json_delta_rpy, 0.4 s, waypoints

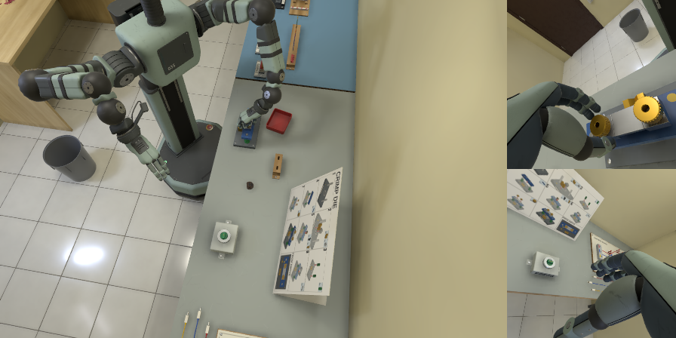R 479 -344 386, 0 0 -100, 100 0 0, 81, tips 13 -10 103, 18 89 104, 3 90 105, -11 90 102. L 425 84 101, -2 0 -100, 48 88 -1, 34, tips 13 -16 105, 20 -62 105, 5 -63 106, -8 -34 55. Base. Camera 1016 -447 1241, -33 31 -89, 70 71 -1

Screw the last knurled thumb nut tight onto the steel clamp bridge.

{"right": {"position": {"x": 0.0, "y": -0.6, "z": -0.2}, "rotation": {"roll": -0.1, "pitch": -0.1, "yaw": 0.0}}, "left": {"position": {"x": 0.9, "y": -0.6, "z": 0.1}, "rotation": {"roll": 0.8, "pitch": -0.5, "yaw": 53.2}, "thumb": {"thumb_x": 0.2, "thumb_y": 0.3, "thumb_z": -0.1}, "index": {"index_x": 0.0, "index_y": 0.1, "index_z": 0.0}, "middle": {"middle_x": 0.1, "middle_y": -0.3, "middle_z": -0.3}, "ring": {"ring_x": 0.5, "ring_y": 0.0, "ring_z": 0.5}}, "base": {"forward": -0.1, "left": 0.1, "turn_left": 0.0}}
